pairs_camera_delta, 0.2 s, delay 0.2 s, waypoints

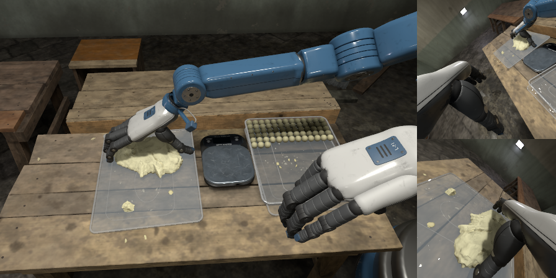R -173 60 928, -1 71 70, -99 8 -10, 136, tips 20 -52 149, 30 185 147, 5 185 148, -18 186 143, -44 180 115. L 218 121 531, -1 72 70, 100 -4 5, 136, tips 21 16 175, 30 -149 177, 6 -149 178, -18 -150 173, -40 -147 146. Camera 694, 1 -71 -70

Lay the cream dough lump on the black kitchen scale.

R: position x=+0 y=+6 z=+5 rotation rx=+0.1 ry=-0.1 rz=+0.1 thumb thumb_x=+1 thumb_y=-1 thumb_z=-1 index index_x=+0 index_y=+0 index_z=+1 middle middle_x=+0 middle_y=+0 middle_z=+0 little little_x=+0 little_y=+0 little_z=+0 | L: position x=+0 y=+0 z=+0 rotation rx=+0.1 ry=-0.1 rz=+0.1
